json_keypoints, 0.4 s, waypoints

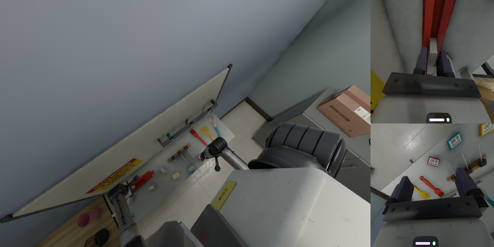R 139 -217 210, -6 22 -97, 57 81 14, 94. L 414 297 65, 0 0 -100, -98 22 0, 24. Base. Camera 197 -42 1035, 24 -27 -93, -75 -66 0
{"right": {"points": [146.2, -243.1, 326.4, 106.3, -263.4, 201.4, 170.8, -170.9, 217.7]}, "left": {"points": [413.9, 296.3, 184.7, 392.5, 301.3, 64.7, 435.5, 291.7, 64.8]}, "base": [0.0, 0.0, 0.000]}

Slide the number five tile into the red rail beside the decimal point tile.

{"right": {"points": [146.4, -242.7, 326.1, 106.5, -263.0, 201.1, 171.0, -170.4, 217.4]}, "left": {"points": [412.7, 305.6, 211.2, 395.1, 324.5, 91.1, 431.1, 287.0, 91.2]}, "base": [0.0, 0.1, 0.000]}
